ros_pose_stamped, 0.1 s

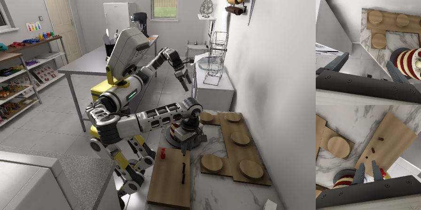R 504 -220 137, 0 0 -100, -50 -86 0, 22. L 374 261 198, 50 4 -87, 9 -100 0, 110. Base. Camera 602 -732 676, -35 77 -53, 91 41 0
right_pose: {position: {x: 0.5041, y: -0.2196, z: 0.1373}, orientation: {x: 0.966, y: -0.260, z: -0.001, w: 0.001}}
right_gripper: {position: 0.0217}
left_pose: {position: {x: 0.3738, y: 0.2608, z: 0.1982}, orientation: {x: -0.965, y: -0.043, z: -0.259, w: 0.011}}
left_gripper: {position: 0.1100}
base: {forward: 0.0000, left: 0.0000, turn_left: 0.000}

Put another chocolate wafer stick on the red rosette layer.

right_pose: {position: {x: 0.5078, y: -0.2473, z: 0.1163}, orientation: {x: 0.965, y: -0.260, z: 0.000, w: 0.002}}
left_pose: {position: {x: 0.3737, y: 0.2609, z: 0.1982}, orientation: {x: -0.965, y: -0.043, z: -0.259, w: 0.012}}
base: {forward: 0.0000, left: -0.0001, turn_left: 0.000}
